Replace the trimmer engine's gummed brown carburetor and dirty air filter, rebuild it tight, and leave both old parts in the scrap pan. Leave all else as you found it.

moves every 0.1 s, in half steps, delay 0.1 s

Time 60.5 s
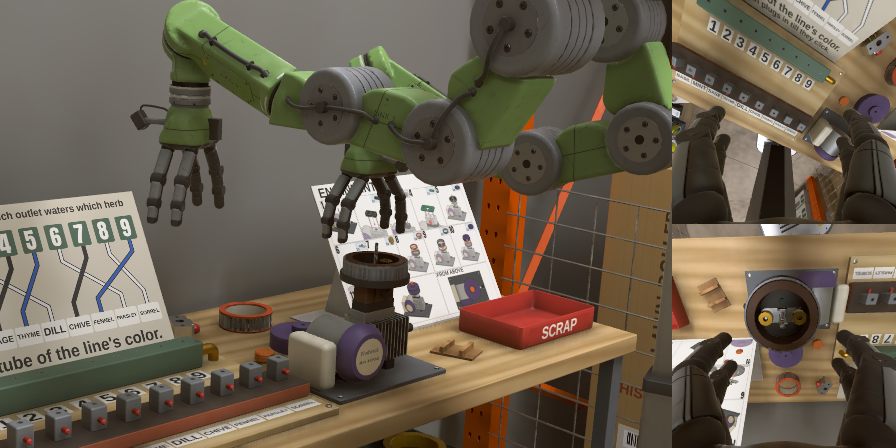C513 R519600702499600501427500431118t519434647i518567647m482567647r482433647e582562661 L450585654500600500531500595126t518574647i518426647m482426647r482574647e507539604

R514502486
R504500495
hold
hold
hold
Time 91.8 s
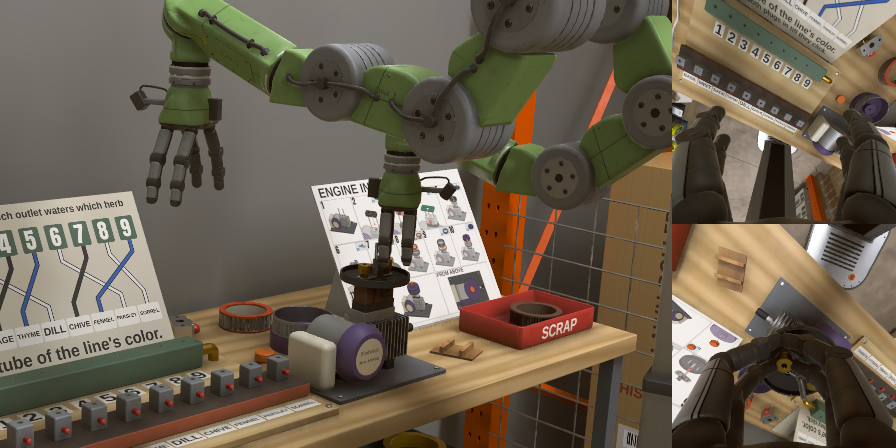C513 R532612702500600500487500401000t518492642i518503641m482515645r482485646e592566655 L450578654500600500531500595126t518574647i518426647m482426647r482574647e507532604

Ri500510504
Rt500499501i500503501m500492497r500509497
Rt500510496i500487494m500480492r500521491
Rt500518491i500476487m500471485r500530484
Rt500515493i500480489r500530485
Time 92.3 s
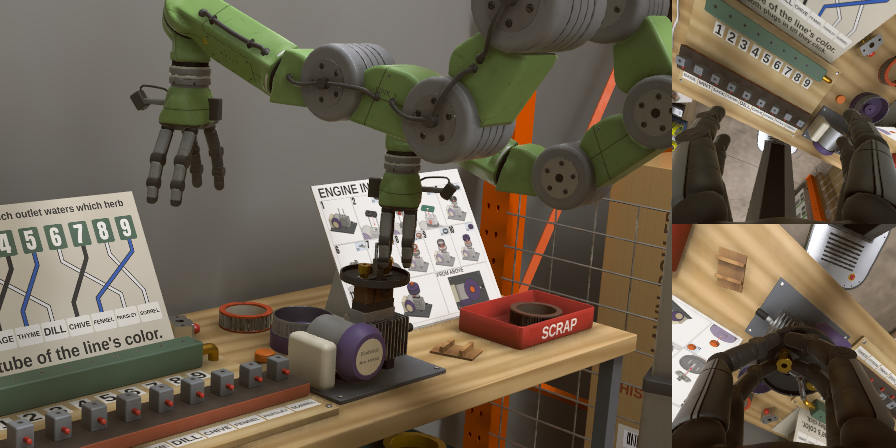C513 R532612702500600500487500401000t518491643i518505641m482515645r482484646e592566655 L450578654500600500531500595126t518574647i518426647m482426647r482574647e507532604

Rt500508496i500489494m500475488r500526487
Rt500501500i500498500m500485494r500516494
Rt500493503i500508504m500495499r500506499
R502498501500482500500t500492503i500511505m500497500r500504500
R502498507500436500500t500495502i500507503m500494499r500506498
R500500513500396500500t500507497i500491496m500482493r500519492
R496500516500376500500t500517492i500477488m500472486r500529485
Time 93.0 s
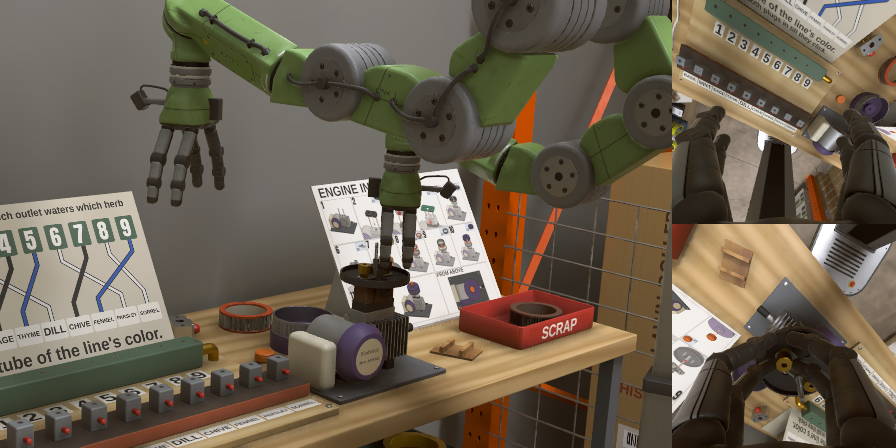C513 R532612702500600500505500400011t518485645i518512645m482516646r482483647e592565656 L450578654500600500531500595126t518574647i518426647m482426647r482574647e507532604

R492498516500374500500t500516492i500478487m500471484r500530484
R488498515502374501500t500509495i500487492m500473486r500527486
R487498512502374501500t500506497i500491495m500477489r500524489
R486496510501374503500t500499500i500500499m500485494r500514494
R485498505501392503500t500490503i500513504m500498499r500502499
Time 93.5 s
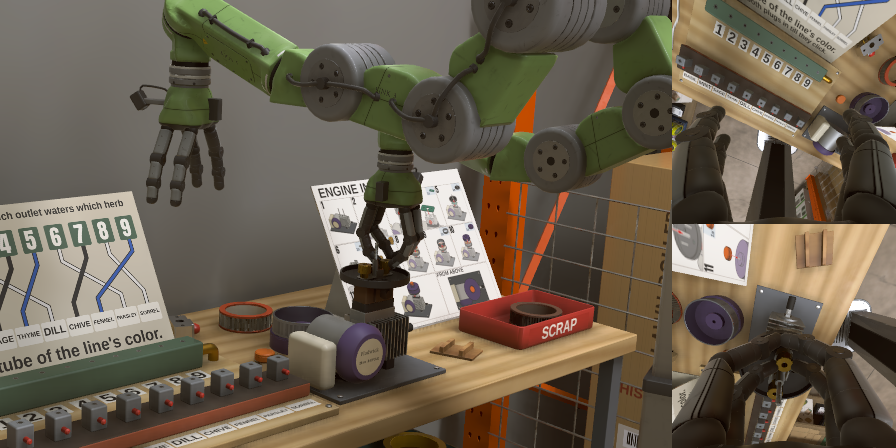C513 R529612706501600499591499459000t518492642i518503641m482515646r482486645e589560658 L450577654500600500531500595126t518574647i518426647m482426647r482574647e507532604

R492498504502438501500t500486504i500519506m500504501r500495501
R499498502502496501500t500489503i500516505m500504500r500495501
R509498499502562501500m500504500r500495501
R517498495500606500500t500500501m500502500r500495501
R520500492500624500500i500501500e511514493
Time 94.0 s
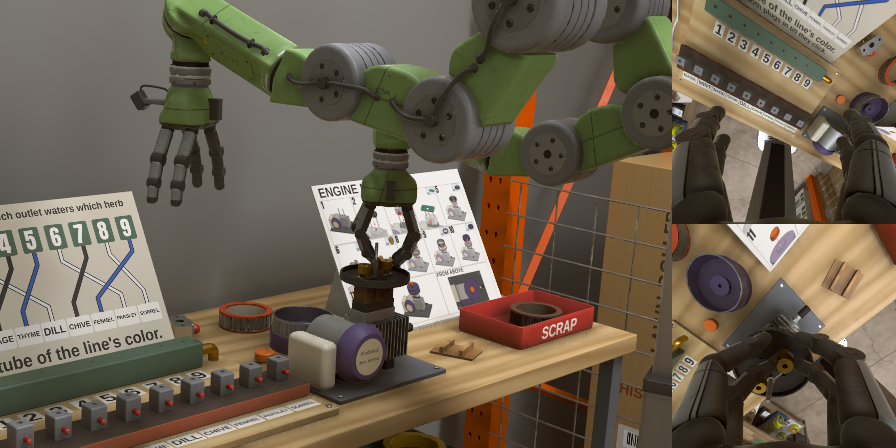C513 R528612707500600500598500480027t518478646i518521646m482520646r482482646e589559658 L450578655500600500531500595126t518574647i518426647m482426647r482574647e507532604

R517500487500626500500t500501500i500499500m500499500r500498500
R515498482500626500500r500501500
R511498481500626500500t500504500i500497500m500496500r500505500
R507498481500626500500t500505500i500495500m500495500
R502500482501606498500t500505500r500505500
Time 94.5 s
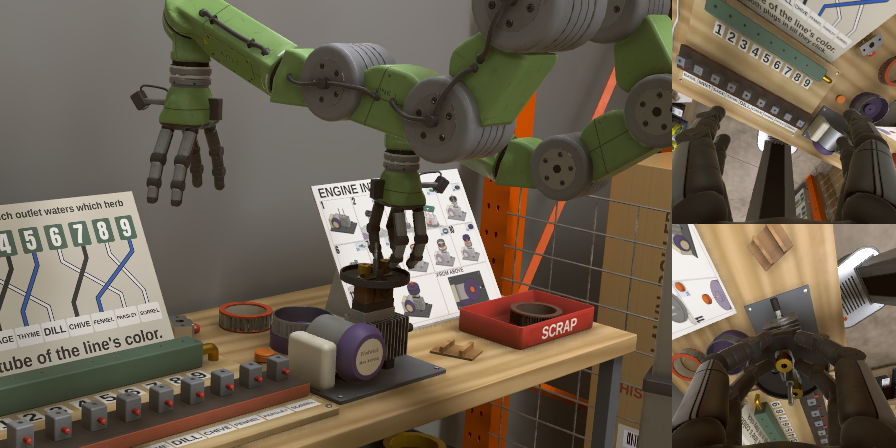C513 R532612704499600500535500406024t518480646i518520646m482519646r482480647e591563656 L450578654500600500531500595126t518574647i518426647m482426647r482574647e507532604

R500498489500562500500t500505500i500495500m500495500r500505500
R496498499500502500500t500501500i500499500m500498500r500503499
R492500510500440500500t500506498i500491497m500489496r500511496
R493500514500394500500t500512494i500481491m500479490r500522490
R492498516500376500500t500519490i500473485m500469483r500531483
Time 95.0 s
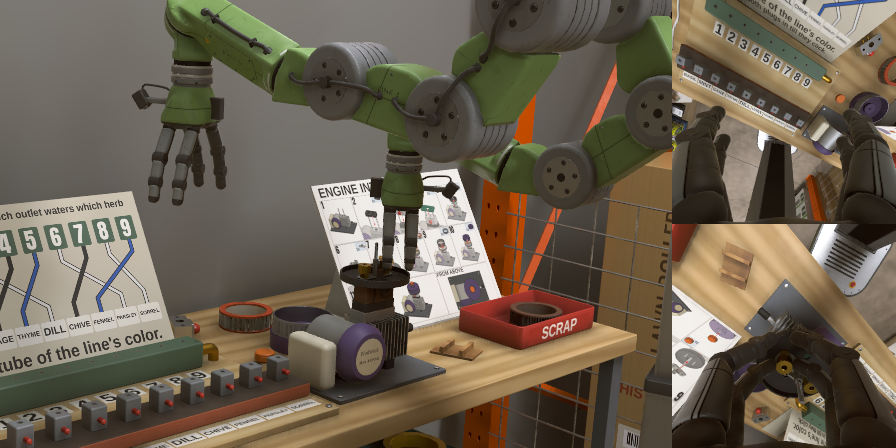C513 R532612703500600500505500400011t518487646i518514646m482516647r482484647e592565656 L451577654499600500531500595126t518574647i518426647m482426647r482574647e507531604

R491498514500374500500t500514492i500480488m500470484r500529484
R490496511500374500500t500507496i500490495m500477489r500522489
R487496508501374503500t500499500i500500501m500486495r500512495
R483498505501374503500t500492502i500510504m500496499r500503499
R485496501500392500500t500493502e488476509 Le497500501
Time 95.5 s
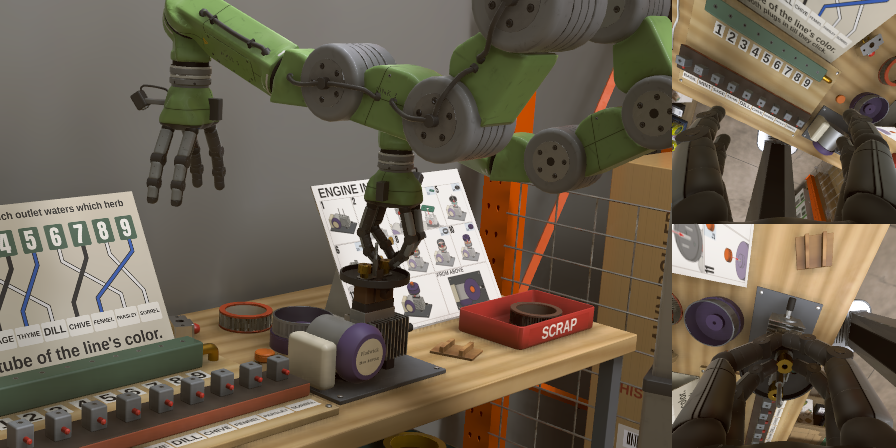C513 R529613706500600500591499459000t518493643i518505642m482515646r482486646e589560658 L450578654500600500531500595126t518574647i518426647m482426647r482574647e507532604

R492496499500438500500t500497501i500505501m500493497r500506498e492482506 Le497502501
Rt500508497i500489495m500481492r500518493
R501498498501498503500t500517492i500477488m500471485r500528486
Rt500516492i500478488m500470484r500529484
Rt500510495i500486492m500472486r500527486
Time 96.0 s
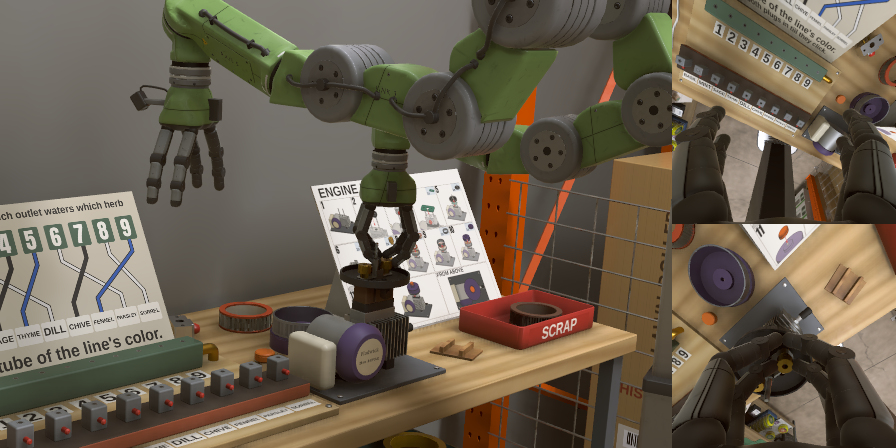C513 R527612707500600500600500508000t518493643i518504642m482516646r482486646e588557659 L450578654500600500531500595126t518574647i518426647m482426647r482574647e507532604

R501498498500500500500t500506496i500490494m500475488r500523488
Rt500499499i500499499m500484493r500514493
Rt500490503i500512504m500497499r500501499
Rt500486504i500518506m500503501r500495501
Rm500504501r500494501
Rt500494502i500508502m500503500
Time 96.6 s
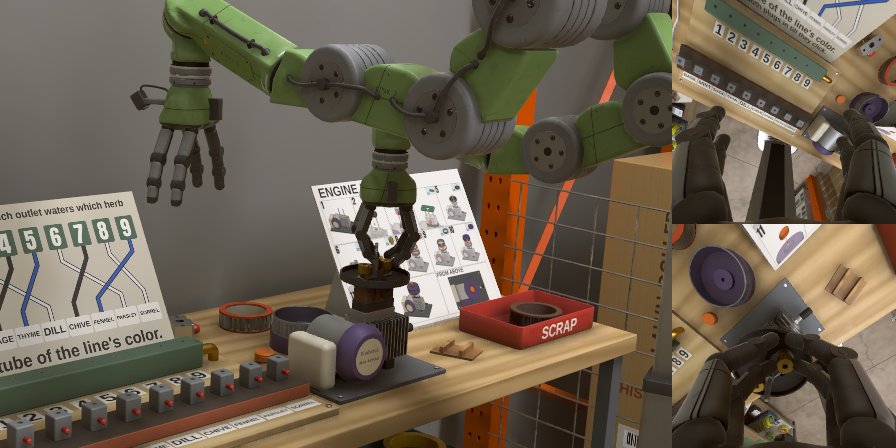C513 R527612707500600500600500508019t518482645i518516646m482518647r482484646e588557659 L450578654500600500531500595126t518574647i518426647m482426647r482574647e507532604

R504500499500518500500t500499501r500495501
R511500498500564500500r500495501
R517500495500604500500t500501500
R519500490500622500500r500495501
R517498487500626500500t500501500i500499500m500499500r500500501
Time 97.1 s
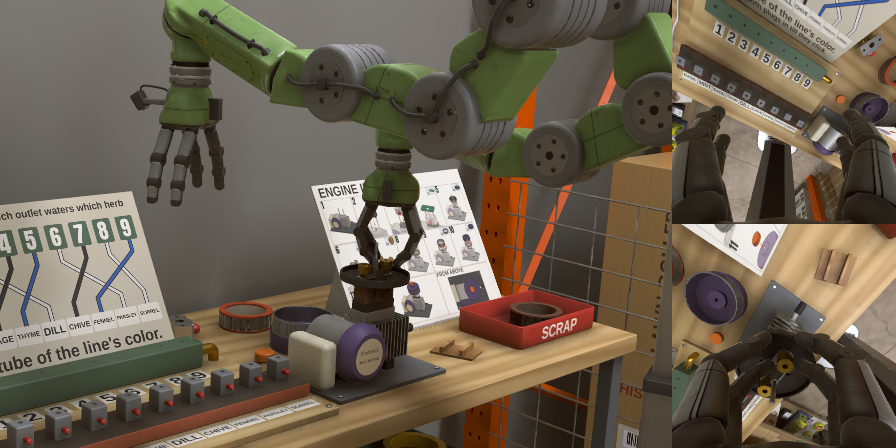C513 R529612707500600500595500469026t518479647i518521647m482520647r482479647e589559658 L450578654500600500531500595126t518574647i518426647m482426647r482574647e507532604

R517498483501626498500t500501500r500502500
R511500481499626497500t500505500i500496500m500496500r500505500
R506500479500626500500t500505500i500495500m500495500r500506499
R502500482500608500500t500505500i500495500m500495500r500506500
R502498488500562500500t500504500i500495500m500495500r500506500
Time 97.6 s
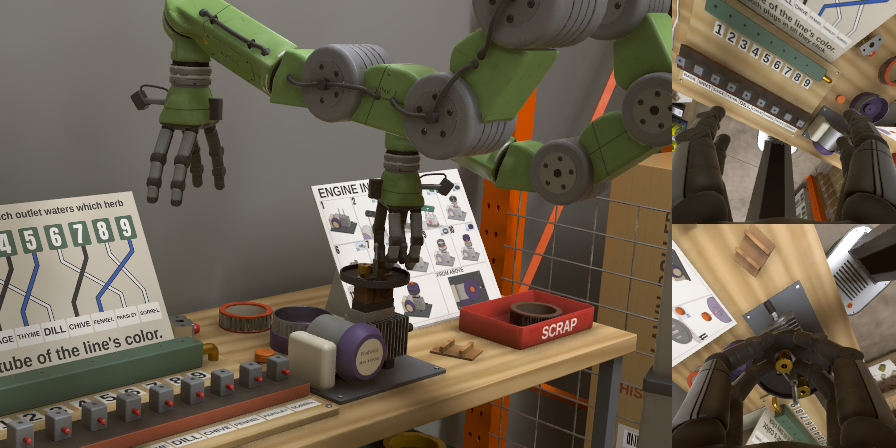C513 R532612703500600500514500401018t518483647i518518647m482517647r482482647e592565656 L450578654500600500531500595126t518574647i518426647m482426647r482574647e507532604

R496498499500502500500t500502499i500497499m500495499r500505499
R492498510500438500500t500506497i500491496m500489495r500512495
R492500516500394500500t500510495i500485493m500482492r500518491
R492498516500376500500t500510495i500485493m500481491r500520491
R491496514500374500500
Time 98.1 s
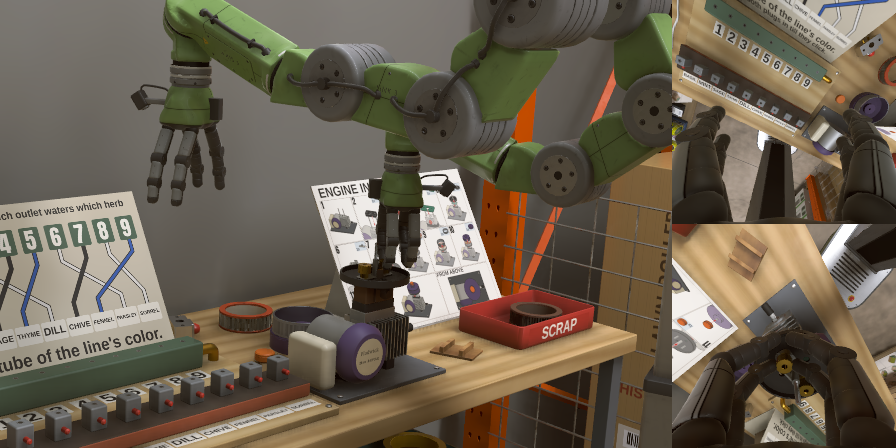C513 R532613704500600500526500403000t518492644i518507643m482516646r482485646e591565656 L450578655500600500531500595126t518574647i518426647m482426647r482574647e507532604

R488496510499372502500t500501500i500499500m500487495r500511496
R485496507499372502500t500498501i500502501m500490497r500508497
R482496504501374503500t500494502i500507502m500495498r500504498
R485498501502394501500t500491502i500511503m500501499r500499499
R492498499502438501500t500490502i500512503m500503500r500496500
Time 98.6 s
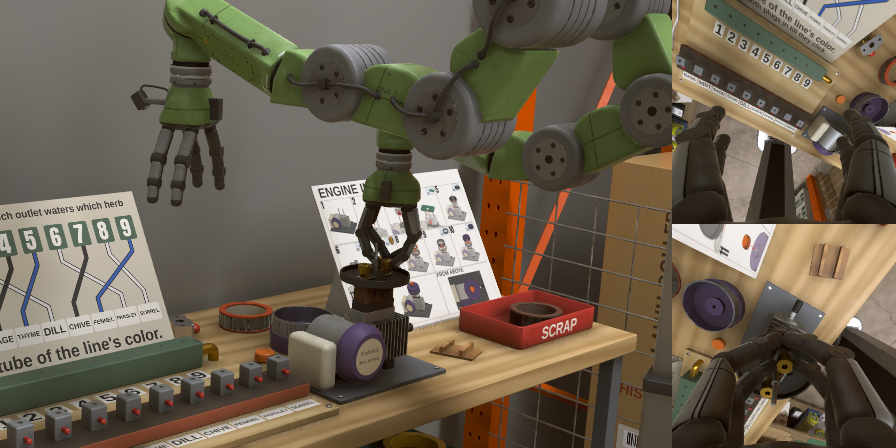C513 R528612707500600500600500491004t518489645i518509644m482517647r482485646e588559659 L450578655500600500531500595126t518574647i518426647m482426647r482574647e507532604

R501498498500498500500m500503500r500495501
R512498496500562500500r500495501
R519498494500606500500
R520500490500624500500r500495501
R517500487500626500500r500499500
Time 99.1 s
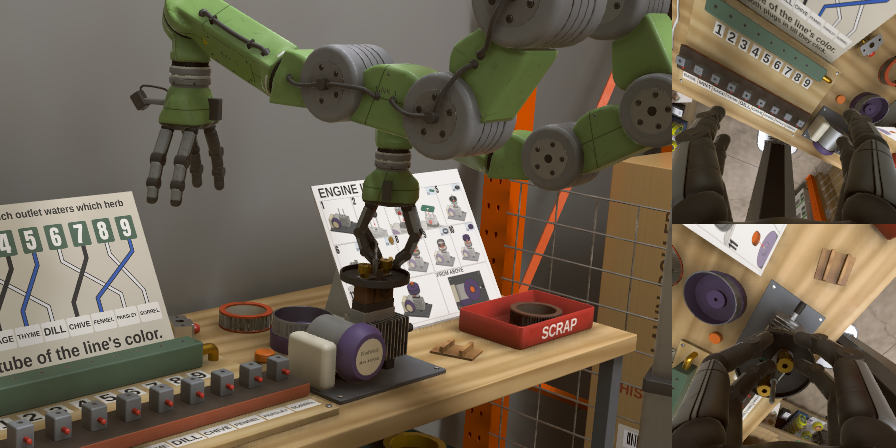C513 R529612707500600500595500469022t518481646i518519646m482520647r482481646e589560658 L450578654500600500531500595126t518574647i518426647m482426647r482574647e507532604

R514500486500626500500r500501500
R509498482500626500500t500504500i500496500m500495500r500505500
R506498479501626498500
R505500480500606500500t500504500i500496500m500495500r500505500
R502500488500562500500t500504500i500496500m500495500r500502500
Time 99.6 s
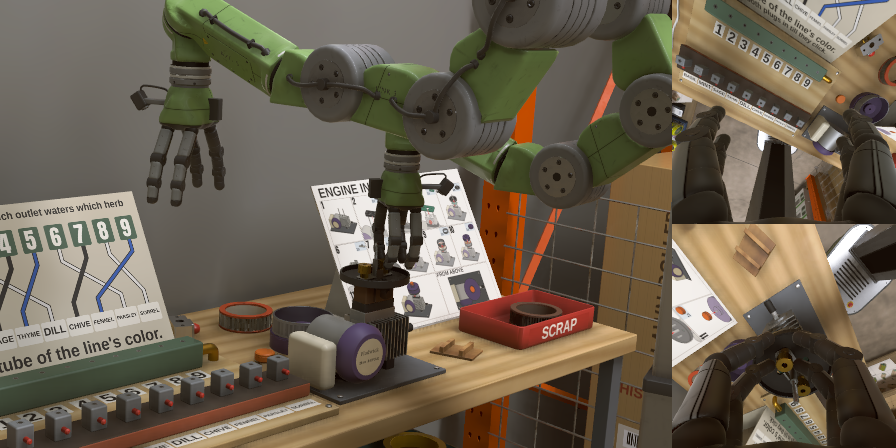C513 R532612703500600500514500401017t518483646i518517646m482517647r482482647e591566656 L450578654500600500531500595126t518574647i518426647m482426647r482574647e507532604

R496498499500504500500t500502499i500496499m500494498r500505498
R492498510498438499500t500506497i500491496m500487495r500512495
R492500516500394500500t500509495i500485493m500481491r500519492
R492498516500376500500t500509496i500486493m500481491r500519492
R491496514500372500500i500491496
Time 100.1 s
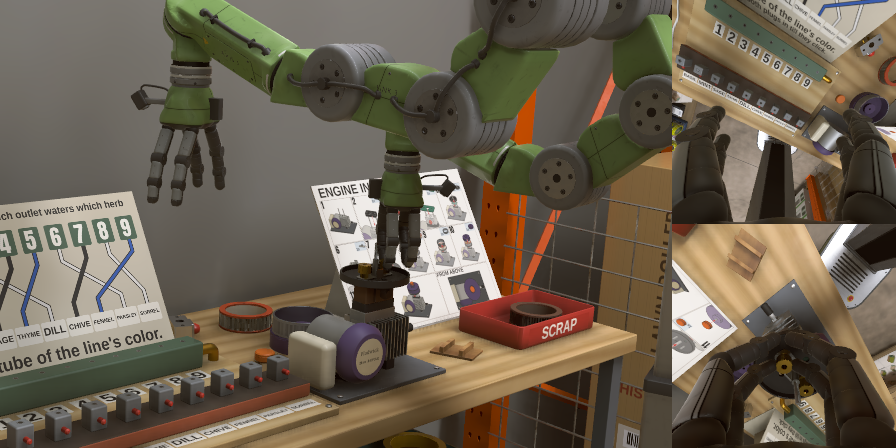C513 R532613704500600500525500403000t518491643i518506643m482515647r482485646e591566657 L450578655500600500531500595126t518574647i518426647m482426647r482574647e507532604

R487498512499372502500t500500501i500500501m500488495r500511496
R485498507501372503500t500498501i500503501m500491496r500508497
R482496504501374503500t500495502i500506502m500495498r500504499
R483498500502392501500t500491502i500511503m500500499r500498500
R490498499500438500500t500491502i500512503m500503500r500496500
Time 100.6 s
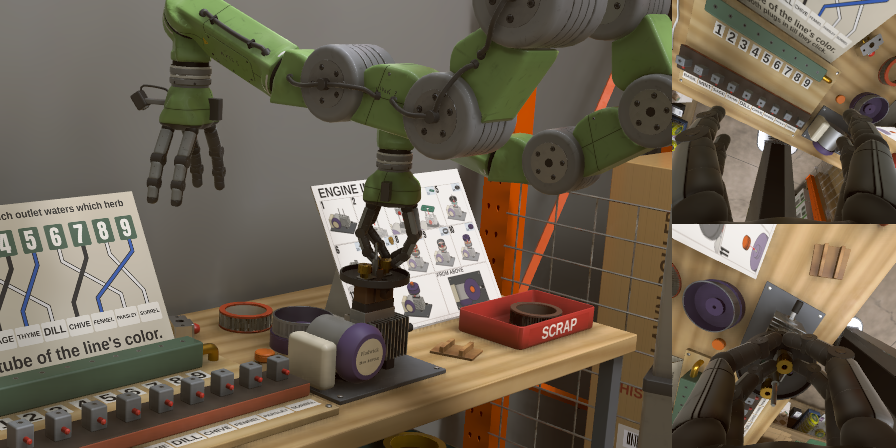C513 R528612707500600500600500491004t518489645i518508644m482517646r482485646e587560659 L450578654500600500531500595126t518574647i518426647m482426647r482574647e507532604

R501498496500498500500m500503500r500495501
R512498496500562500500t500497501i500505501r500495501
R519498494502606501500
R520500492502624501500r500495501
R517500489500626500500r500499500
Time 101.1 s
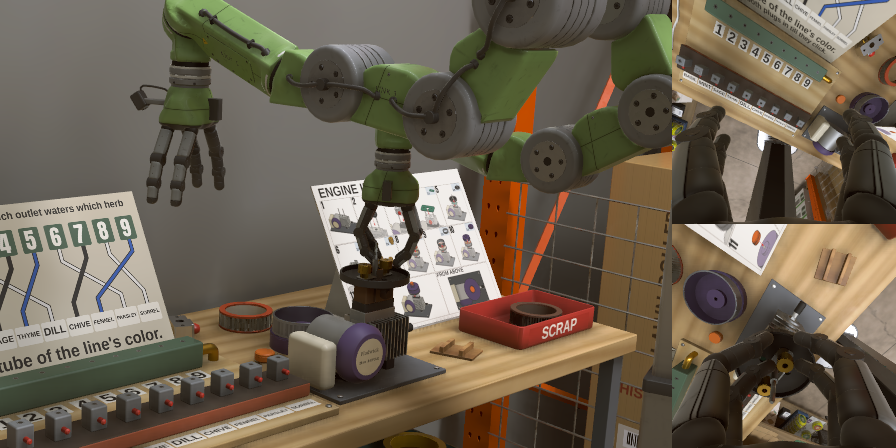C513 R529612706500600500591500459022t518481647i518519646m482520646r482480646e589562658 L450578654500600500531500595126t518574647i518426647m482426647r482574647e507532604

R514500484500626500500m500499500r500501500
R511498481500626500500t500505500i500496500m500496500r500504500
R507498479500626500500m500495500r500505500
R502498482498608499500t500505500i500496500m500495500r500505500
R501500490498562499500t500503500i500496500m500495500r500505500
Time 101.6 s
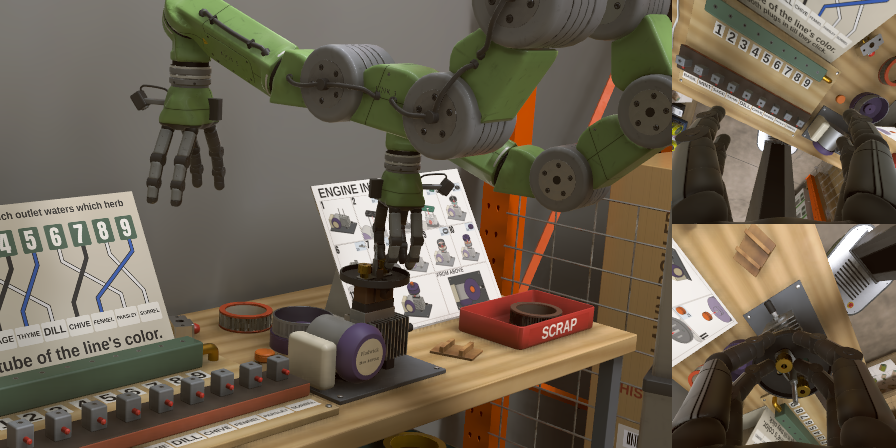C513 R532612703500600501504501400015t518485647i518516646m482517647r482482647e592568656 L450578654500600500531500595126t518574647i518426647m482426647r482574647e507532604

R496500499500502500500i500499499m500498499r500502499
R495500509500438500500t500504498i500494498m500492497r500508497
R493500514500394500500t500509496i500488495m500485494r500514494
R492498516500376500500t500512494i500483492m500480491r500520491
R491498514500374500500i500487494
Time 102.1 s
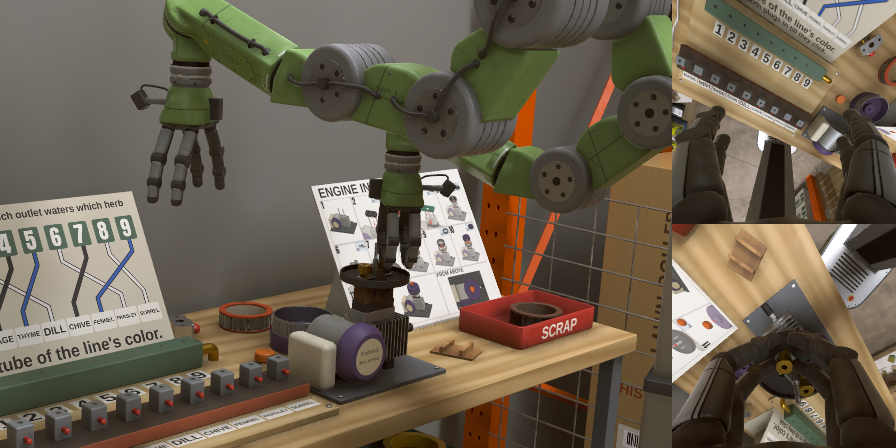C513 R532613704500600500526500403003t518491645i518509644m482516646r482484646e591567657 L450578655500600500531500595126t518574647i518426647m482426647r482574647e507532604

R488496510502372501500t500504498i500493497m500482493r500516494
R485496507501372503500t500502499i500496499m500485494r500513495
R482498504499374502500t500496501i500503501m500491497r500507497
R485498501500394500500t500490502i500511503m500500499r500499500
R492496499502438501500t500488503i500514504m500503501r500496501
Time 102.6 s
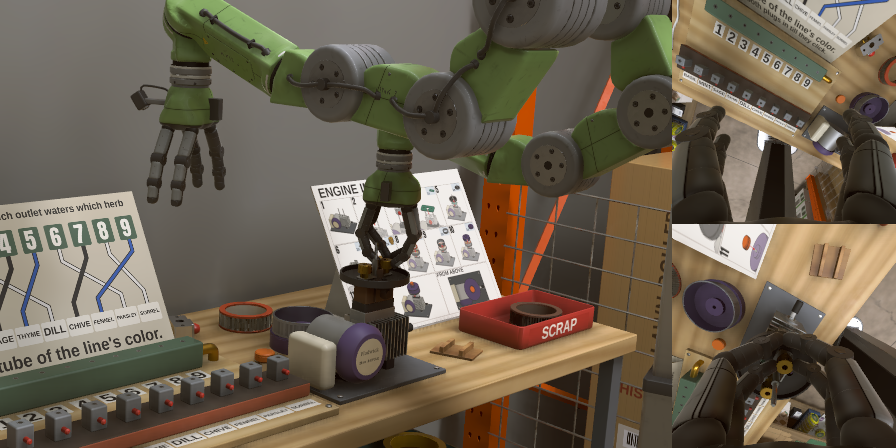C513 R528613707500600499598500481000t518492644i518506643m482516646r482485646e588561659 L450578654500600500531500595126t518574647i518426647m482426647r482574647e507532604

R501498496502496501500m500503500r500495501
R510498495499562502500r500495501
R517500493500606500500i500502500
R520500492500624500500r500495501
R517500489500626500500r500499500
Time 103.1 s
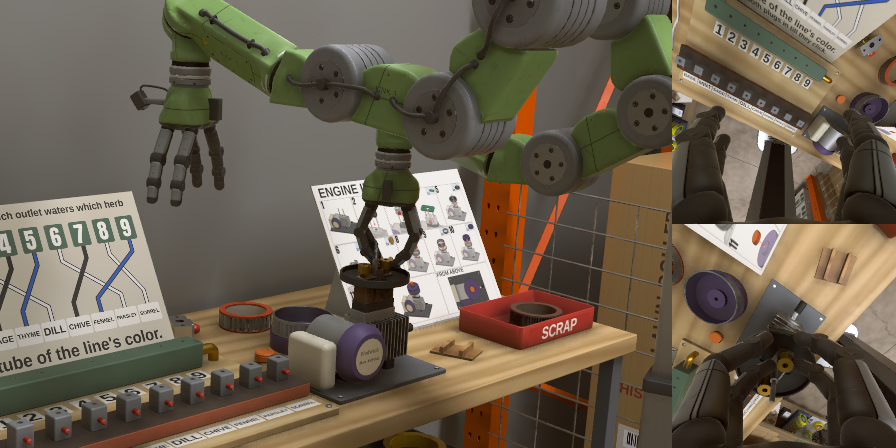C513 R529612706500600500595500469023t518481647i518519647m482519647r482481647e588562659 L450578654500600500531500595126t518574647i518426647m482426647r482574647e507532604

R514498486500626500500
R511498481500626500500t500505500i500496500m500496500r500505500
R507498479501626498500i500495500m500495500r500505500
R504500482499606497500t500505500m500495500r500505500
R501500490498560499500t500501500i500498500m500498500r500501500
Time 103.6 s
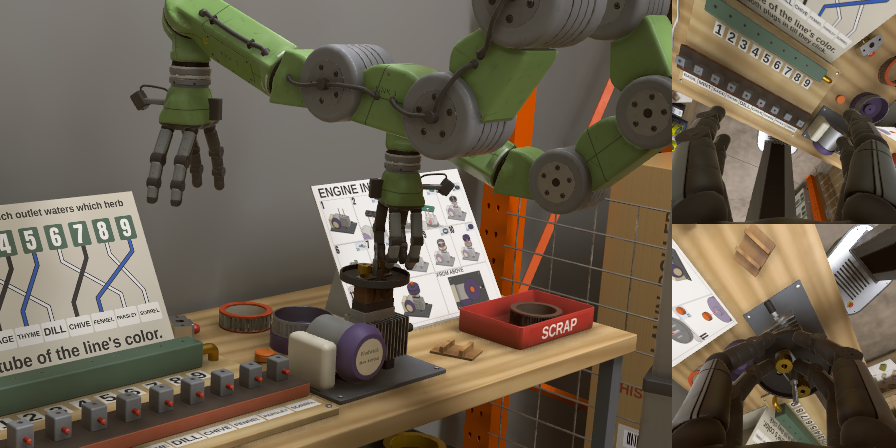C513 R532612703500600500514500401017t518484647i518517647m482517647r482482647e591568656 L450578654500600500531500595126t518574647i518426647m482426647r482574647e507532604

R496498499500502500500t500503499i500496499m500494498r500506498
R495498509500440500500t500507497i500490496m500488495r500513495
R493498514500396500500t500512494i500483492m500481491r500520491
R492498516499376502500t500510495i500485493m500481491r500520491
R491498514499372502500i500491496m500481492r500519492
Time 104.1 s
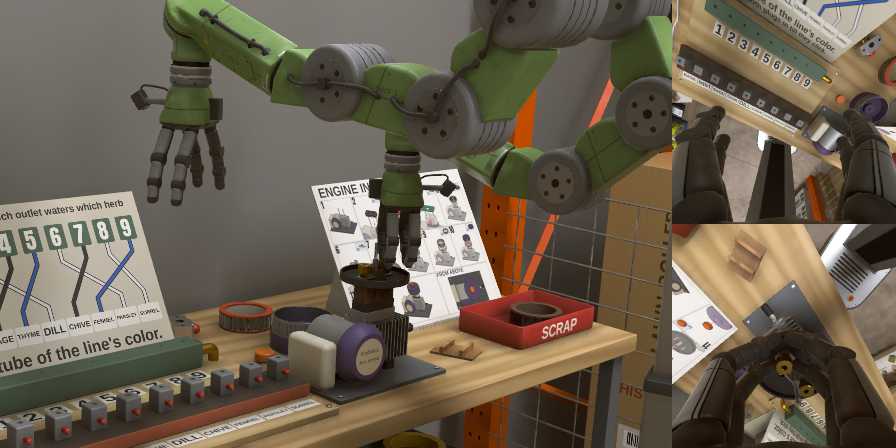C513 R532613704501600500535499406000t518493643i518505642m482515646r482485646e590566657 L450578655500600500531500595126t518574647i518426647m482426647r482574647e507532604

R486496510501372503500t500501500i500499500m500488496r500511496
R483496507502372501500t500498501i500502501m500491497r500509497
R482498504502372501500t500495502i500506502m500495498r500504498
R483498500500390500500t500491502i500511503m500501500r500498500
R491498497499436502500t500490502i500512503m500503500r500496500
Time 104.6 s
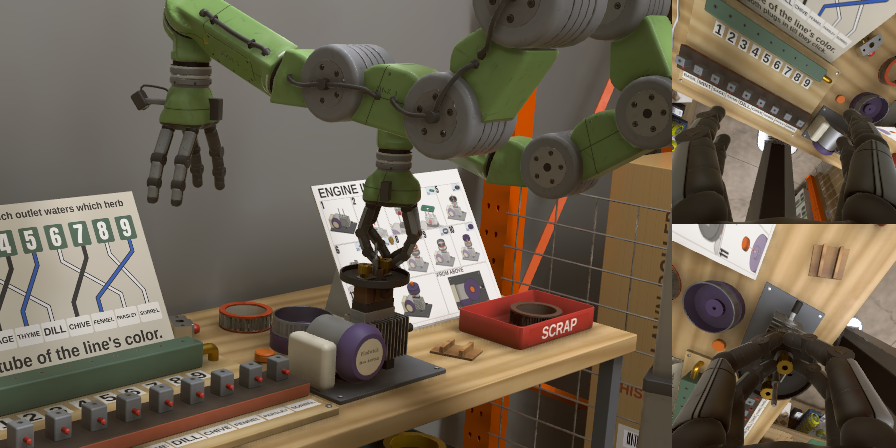C513 R528612707501600500598499480000t518491644i518507643m482516646r482485646e588562659 L450578655500600500531500595126t518574647i518426647m482426647r482574647e507532604

Rm500503500r500496500
Rt500496501r500495501
hold
hold
R503496499r500496501 L501496498
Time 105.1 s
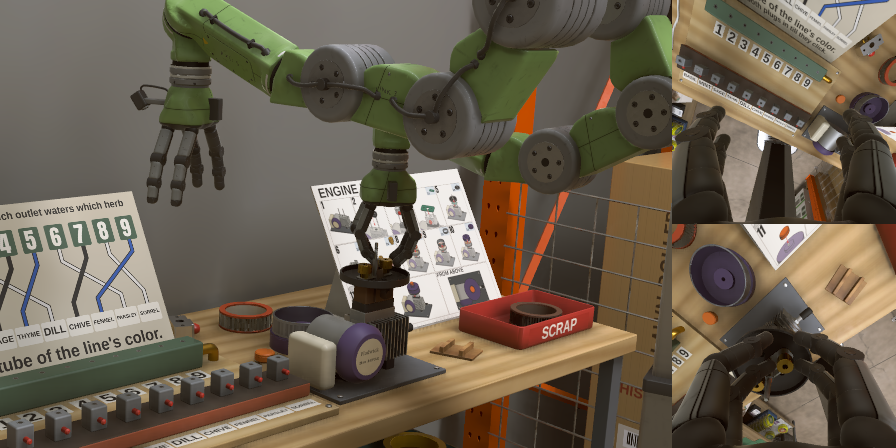C513 R527612707500600500600500508022t518481647i518519646m482520646r482482646e587561659 L450578654500600500531500595126t518574647i518426647m482426647r482574647e507532604

R503496497500508500500r500496502
R510496497500550500500
R517498495501596498500r500497501
R520500492501620498500
R517500487500624500500r500500499
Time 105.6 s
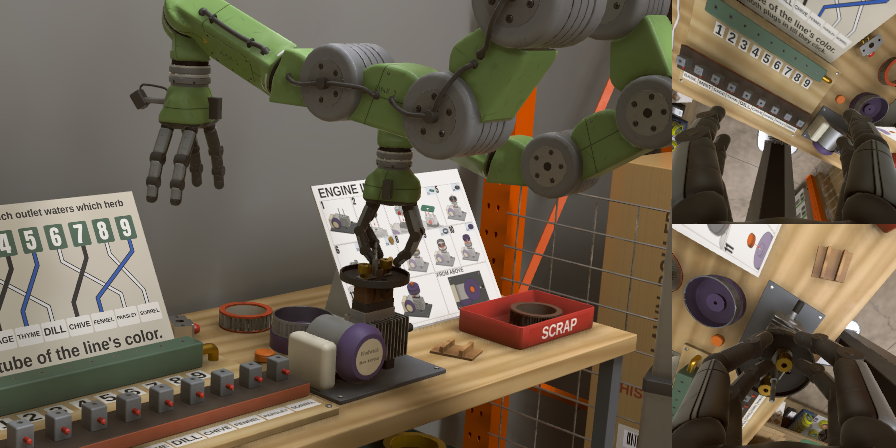C513 R529612706500600500593500465023t518480647i518519646m482520646r482478647e588562659 L450577654500600500531500595126t518574647i518426647m482426647r482574647e507532604

R514500484500626500500r500502499
R512498483500626500500t500503500i500498500m500498500r500504499
R507498481501626498500t500505500i500496500m500496500r500505500
R505498480500618500500t500505500i500496500m500496500r500505500
R503500486500576500500t500504500i500496500m500495500r500505500
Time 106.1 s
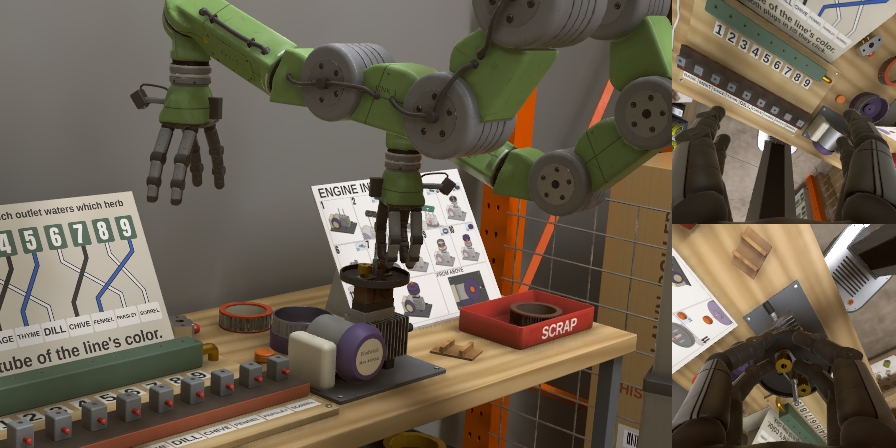C513 R532612703500600500510500400017t518484647i518517646m482518646r482482647e591568656 L450577654500600500531500595126t518574647i518426647m482426647r482574647e507532604

R502500494498522499500t500501500i500499500m500498500r500501500
R501498504498456499500t500503498i500495498m500495498r500506498
R500498513500404500500t500508496i500489495m500488495r500513495
R496500516500378500500t500512494i500483492m500482491r500520491
R493498514500374500500m500482492
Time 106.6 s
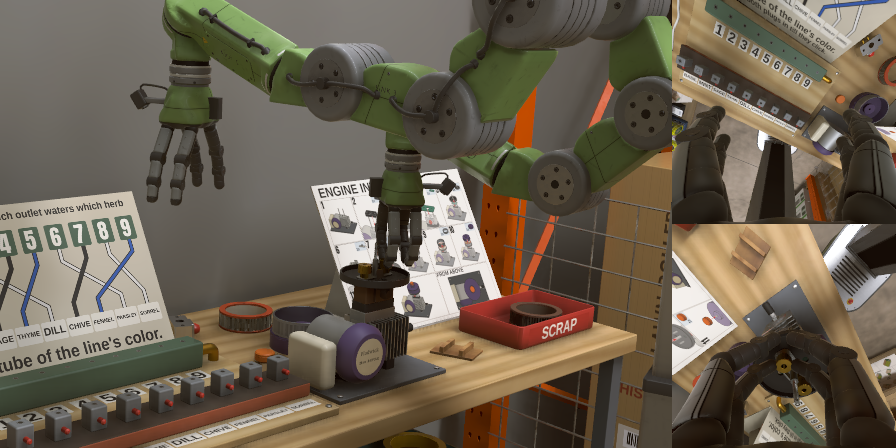C513 R532612704500600500530500405000t518491644i518508643m482515646r482484646e591568657 L450577655500600500531500595126t518574647i518426647m482426647r482574647e507532604

R489498513500374500500t500506498
R486498510502374501500t500503499i500496499m500487495r500515494
R483498505501374503500t500498500i500501500m500491496r500510496
R483498500501382503500t500492502i500509503m500498499r500502499
R490498499500424500500t500488503i500514504m500504501r500497501
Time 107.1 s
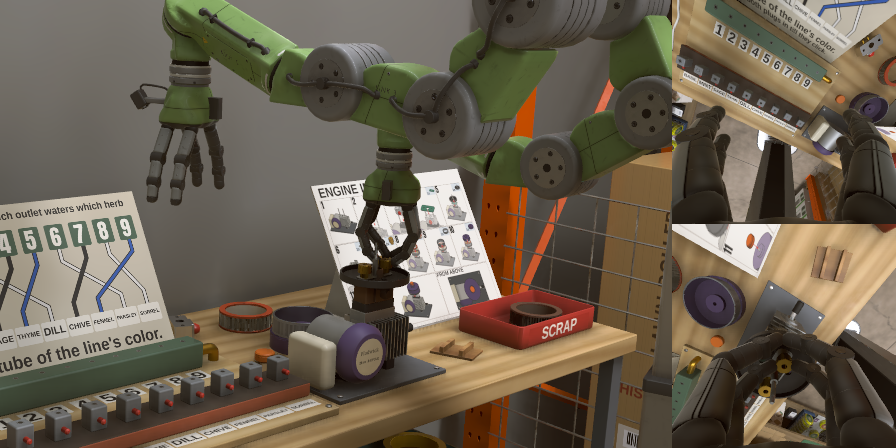C513 R528612707500600500600500495001t518491644i518507643m482516646r482484646e588562659 L450577655500600500531500595126t518574647i518426647m482426647r482574647e507532604

R499498497500478500500t500489503m500504501r500496501
R508498496502544501500t500494502m500504501r500496501
R517498495502596501500t500498500m500502500r500498500
R520498492500622500500
R519498490500626500500
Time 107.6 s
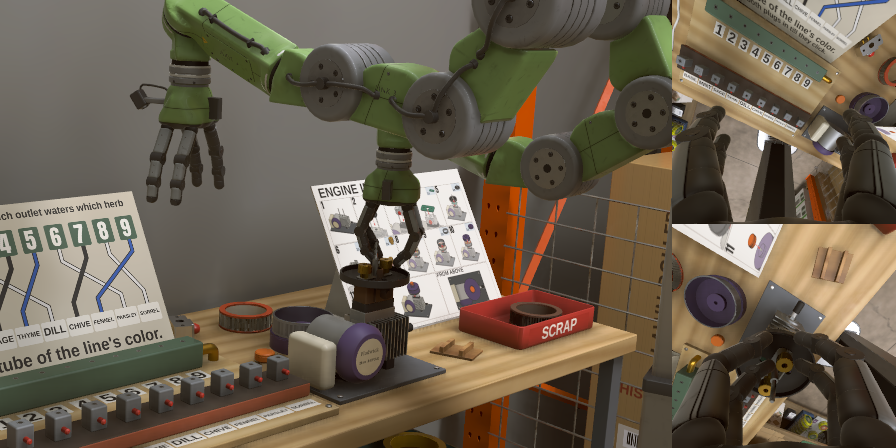C513 R529612706500600500593500465023t518480647i518519646m482520647r482481647e588563659 L450577654500600500531500595126t518574647i518426647m482426647r482574647e507532604

R514498486500624500500
R511500481500626500500t500502500i500497500m500498500r500503500
R507500479500626500500t500504500i500495500m500496500r500505500e506514494
R505498480500618500500t500504500m500496500r500505500
R503498486498576499500t500504500i500495500m500495500r500501500
